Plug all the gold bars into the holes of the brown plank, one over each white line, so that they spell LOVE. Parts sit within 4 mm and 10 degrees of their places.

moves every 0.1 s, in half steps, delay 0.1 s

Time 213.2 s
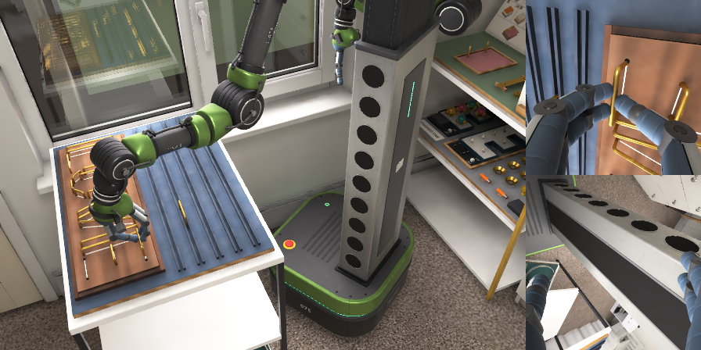C541 R565709608533571438572438467126t500425646i512574647m488574647e626652583 L411720450527596511411529465001t500510645i512492646m488491646e473669509

L502522502
L500518502
L502512502
hold
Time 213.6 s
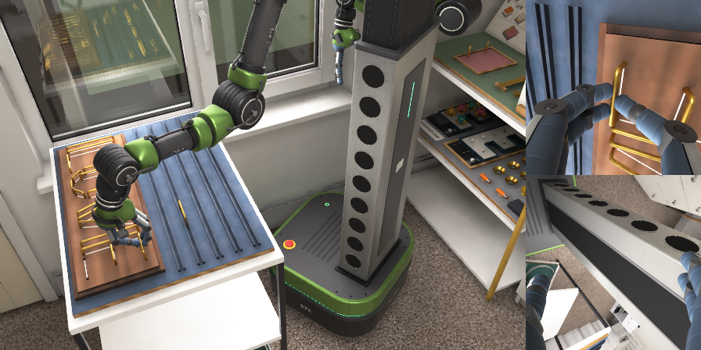C541 R565709608533571438572438467126t500425646i512574647m488574647e626652583 L411724450527596511411529465001t500510645i512492646m488491646e474670509

L502502500
hold
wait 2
Lt500496498i500504498m500504498
Lt500499500i500501500m500501500
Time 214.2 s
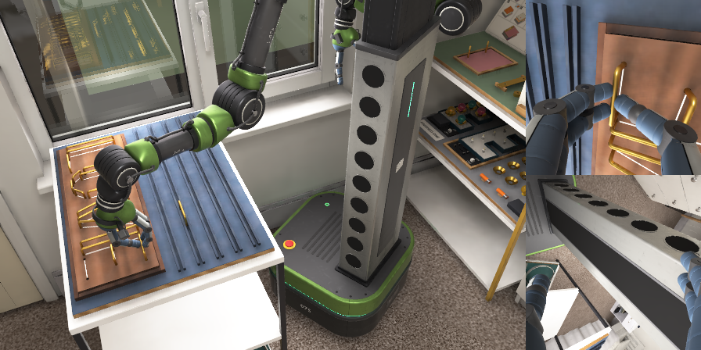C541 R565709608533571438572438467126t500425646i512574647m488574647e627652583 L411724450527596511411529465002t500510645i512491646m488491646e474670510

Lt500502500i500499500m500498500
Lt500503500i500497500m500497500
Li500497500m500497500
Lt500502500
Li500497500m500498500
Lt500501500
L500494502t500501501
L496484501m500499500
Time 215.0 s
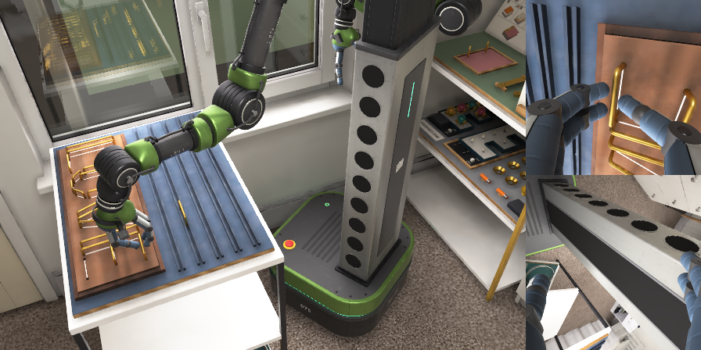C541 R565709607533571438572438467126t500425646i512574647m488574647e626652583 L411724450527596511411529465009t500513645i512487647m488487646e474670510

L496480500t500501500
L496482500t500501500
hold
hold
